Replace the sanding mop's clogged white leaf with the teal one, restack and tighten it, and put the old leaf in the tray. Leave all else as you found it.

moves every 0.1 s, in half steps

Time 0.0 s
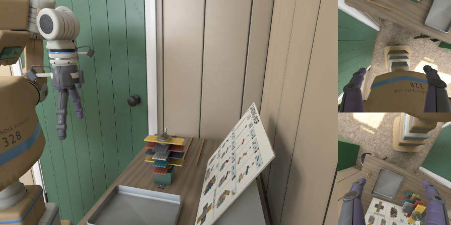C517 R435551383500600500490500599126t500426646i500574647e387486351 L411541446500600500510500401126t500575646i500426647e365486479

R497498502 L497498502
R497492502 L497494502e502496499
R497482502e514492500 L497482502e499484503
R497466502e521480499 L497468502e497468507
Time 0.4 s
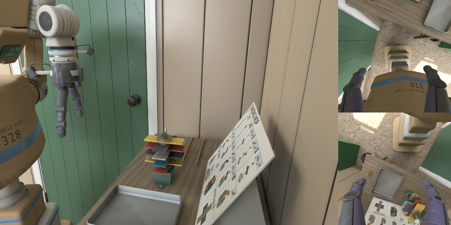C517 R435549383500600500490500599126t500426646i500574647e388486351 L411539446500600500510500401126t500575646i500426647e365484479

R497454502e514466503 L497454502e493456507
R498442501e501454513 L497442502e487452499
R496442500e496452517 L497440502499500498500e490454492
R497448502e499456510 L498448501e494454502
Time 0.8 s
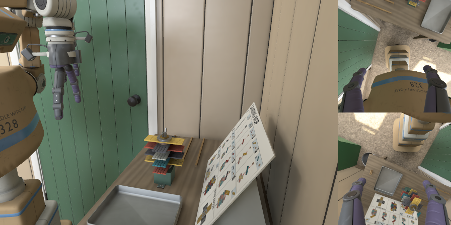C517 R435537383500600501490499599126t500426646i500574647e389477353 L411527446500600500510500401126t500575646i500426647e362475479

R498452501e500458507 L498452501e497456502
R499456503e502458506 L498456501e496454509
R497458502e501458502 L498458501e496452517
R497454502e502458503 L497456502e498454511
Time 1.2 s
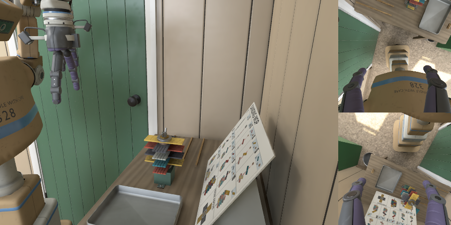C517 R435530383499600500490499599126t500426646i500574647e388468353 L411520446500600500510500401126t500575646i500426647e361465481

R497454502e500458504 L497454502e497454507
R498456501e502458503 L497454502e498454508
R498462501e507460496 L497462502e502454511
R498472501e511468491 L498472501e509460514
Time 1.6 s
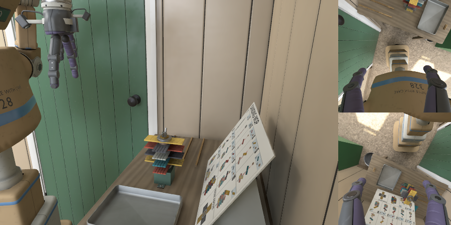C517 R435520383500600500490499599126t500426646i500574647e388459353 L411510446500600500510500401126t500575646i500426647e360455482

Le507480507
hold
L497498502
L497496502500500500500
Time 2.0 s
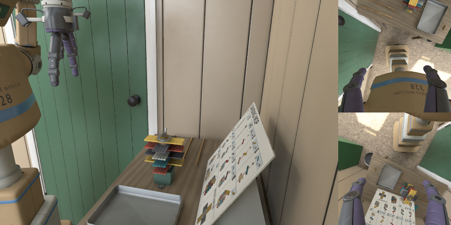C517 R435520383499600500490500599126t500426646i500574647e389457352 L411510446500600500510500401126t500575646i500426647e361453483

hold
hold
B504501497
B510501492
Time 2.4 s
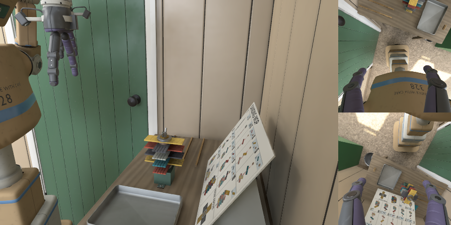C517 R435520383500600500490500599126t500426646i500574647e390457352 L411510446500600500510500401126t500575646i500426647e361453483

B517502487
B524503482
B530504478
B536505474
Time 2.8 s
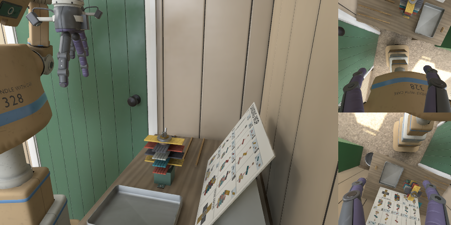C517 R443520381500600500495500600126t500426646i500574647e395457352 L423510445500600500504500400126t500575646i500426647e373453484

B541505470
B545505466
B547505464
B548506464
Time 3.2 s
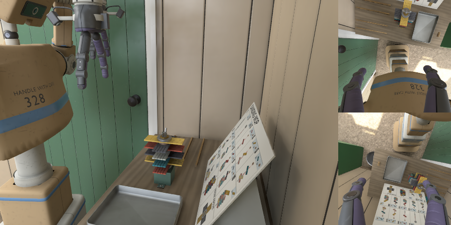C517 R455520376500600500504500600126t500426646i500574647e405457351 L440510441500600500496500400126t500575646i500426647e395453485

B550506464
B549506464
B548506464
B545505466
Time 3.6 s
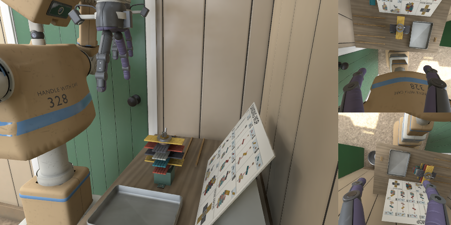C517 R470520368500600501515500599126t500426646i500574647e416457349 L463510434500600500485500401126t500575646i500426647e420453483

B542505469
B537505473
B532504477
B525503481
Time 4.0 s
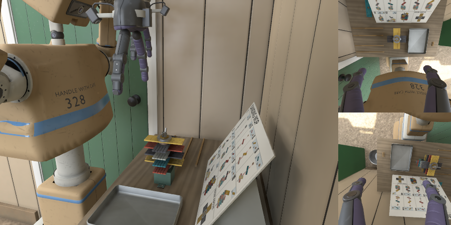C517 R480520361500600501523500597126t500426646i500574647e425457347 L478510428500600500477500403126t500575646i500426647e440453480

B519502486
B511502491
hold
hold
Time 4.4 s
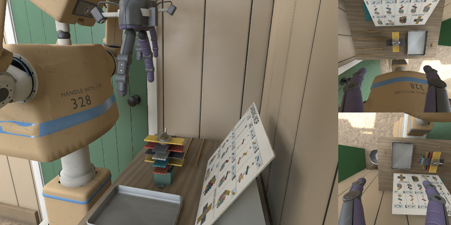C517 R482520359500600501525500597126t500426646i500574647e428457346 L481510426500600500475500403126t500575646i500426647e447453479

hold
hold
hold
hold
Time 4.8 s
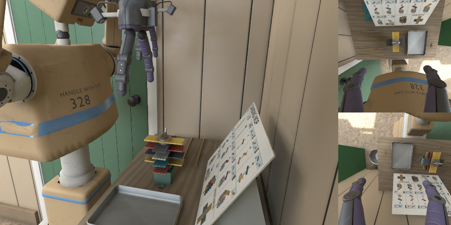C517 R482520359500600501525500597126t500426646i500574647e428457346 L481510426500600500475500403126t500575646i500426647e447453479

hold
hold
hold
Lt500505497i500495497
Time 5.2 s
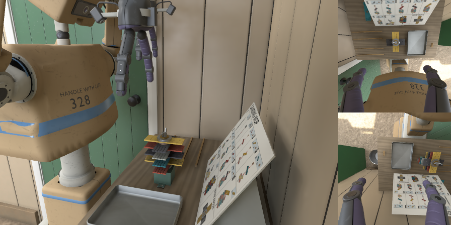C517 R482520359500600501525500597126t500426646i500574647e428457346 L481510426500600500475500403126t500575646i500426646e447453479

Lt500515491i500485492
Lt500522485i500477486
Lt500521484i500477485
Li500485489
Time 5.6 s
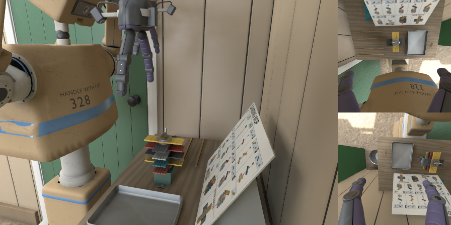C517 R482520359500600501525500597126t500426646i500574647e428457346 L481510426500600500475500403126t500599629i500402632e447453479

hold
hold
hold
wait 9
R497518502499490498500t500506500i500493500 L499504503500502500500t500493506i500508505
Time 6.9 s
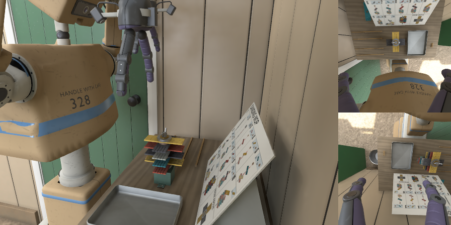C517 R482520359500600501525500597126t500426646i500574647e428457346 L481510426500600500475500403126t500602627i500398629e447453479

R496542500498476497500t500512500i500488500e495510458 L501512502500504500500t500488510i500513509
R493570497497454492500t500511500i500489500e493520436 L503520498500506500500t500489509i500513508
R491584496500436488500t500509499i500490499e497534421 L503524498500508500500t500485510i500511507
R491588496503424486500t500506500i500489500 L504530500500512500500t500486509i500510506
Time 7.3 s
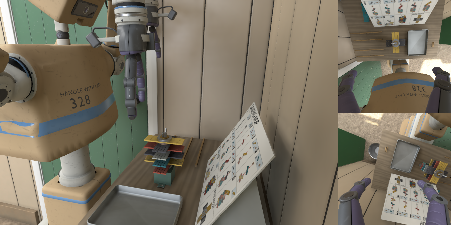C517 R481533358504600499496501600104t500439646i500560647e427461334 L482514426500600500471500404126t500588638i500412638e450453479

R492586495505416485500t500506500i500489500 L506536498499516498500t500488508i500513508
R493580497506416487500t500506500i500488500 L509540499497518499500t500491505i500512507
R492580498509418487500t500507500i500489497 L509542499498522501500t500492502i500511505
R492582498510418489500t500507500i500489492 L509544499500524500500t500493500i500511502
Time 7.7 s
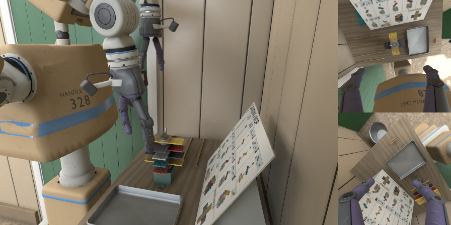C517 R480551358511599509440500580082t500447646i500545646e427471319 L484522425500600500459500409126t500573646i500425646e456455481

R492584495510418489500t500508500i500490489 L508544497500526500500t500495500i500512501
R494588494511424491500t500508497i500496493e518568450 L508544497499526498500t500496500i500512500
R493588497510432494500t500508494i500497494e523574454 L509544499499528498500t500491500i500511500
R493568497507452496500t500508491 L509544499500528500500t500491500i500511500
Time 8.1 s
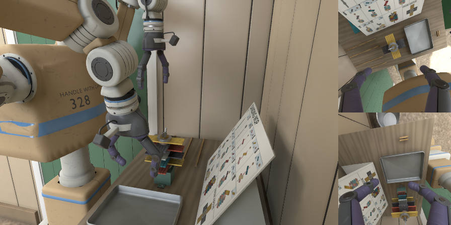C517 R479569357508597522408499538061t500458643i500536636e431484309 L486532424500600500443500418107t500565646i500441647e461457481

R494544499505472497500 L509544499498530501500t500492500i500511500
R496520500502488499500t500504495 L507544500498530501500t500493500i500511500
Rt500502496 L509542499499530498500t500493500i500511500
R499498503t500502498i500499500 L509544499499528498500t500493500i500511500
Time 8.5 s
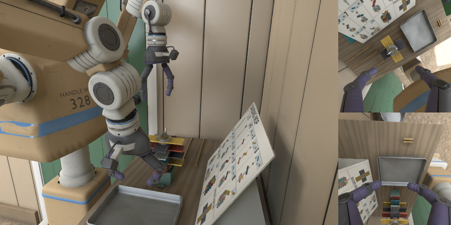C517 R478576356506597525403500526053t500464635i500534634e432489307 L488541423500600500427500432083t500554646i500454647e466459479

Rt500501502i500494498 L509544499500528500500t500492500i500512500
Rt500499502i500500499 L509544499500526500500t500491500i500512500
Rt500501499i500499500 L511544498499526498500t500491500i500512500
Rt500501497i500503501 L510546496497524499500t500492500i500512500
